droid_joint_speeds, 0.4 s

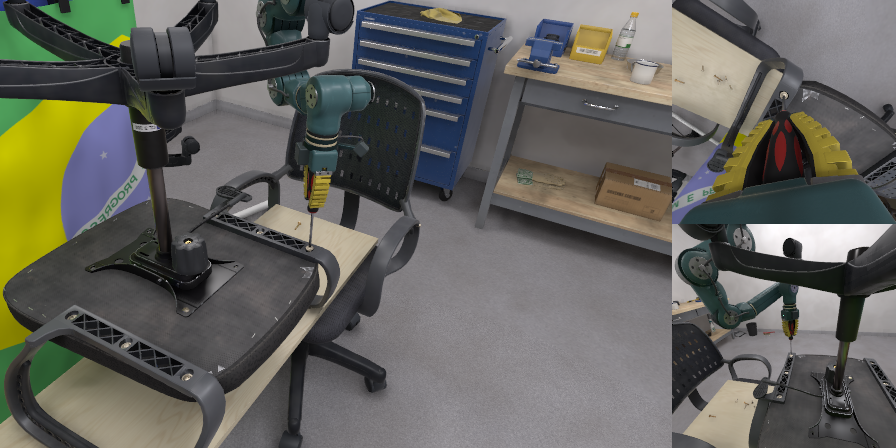R joints 33 -61 66 106 -3 -114 101, 117 -160 892, -6 -1 -100, 71 -71 -4, 14. Torso joints 321. Base. Camera 529 -955 1425, -34 76 -55, 89 45 7

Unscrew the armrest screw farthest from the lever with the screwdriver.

[-0.02, -0.11, -0.06, 0.14, -0.02, 0.17, -2.20, 0.96, 0.000, 0.000, 0.000, 0.000]
